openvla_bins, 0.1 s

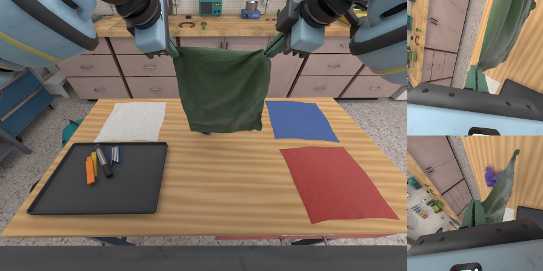R 170 -212 390, -19 3 98, -8 100 -5, 4. L -76 -211 389, 22 2 98, 7 100 -4, 2. Base. Head 0 49. Camera 1361, 0 -66 -75

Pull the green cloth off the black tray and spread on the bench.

128 132 132 124 129 127 14 128 132 132 124 128 129 0 128 128 128 128 128
